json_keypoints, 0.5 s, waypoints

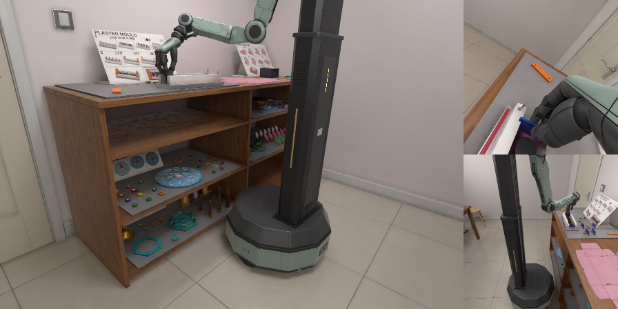R 447 383 961, -4 2 -100, 15 99 2, 0, tips 19 46 149, 31 64 151, 8 66 150, -14 52 67. Base. Camera -679 1173 1045, 62 -70 -35, -74 -67 2
{"arm": {"points": [452.2, 379.6, 1081.0, 445.6, 372.7, 961.0, 448.6, 392.4, 961.4], "thumb": [19.5, 46.1, 149.1], "index": [31.2, 63.6, 150.7], "middle": [8.1, 65.8, 149.6], "ring": [-13.5, 52.0, 67.1]}, "base": [0.0, 0.0, 0.000]}

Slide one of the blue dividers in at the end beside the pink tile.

{"arm": {"points": [452.3, 379.5, 1071.9, 445.9, 372.6, 951.8, 448.9, 392.4, 952.2], "thumb": [20.5, 46.1, 149.1], "index": [31.2, 62.4, 150.6], "middle": [8.1, 64.8, 149.6], "ring": [-13.5, 52.1, 67.1]}}
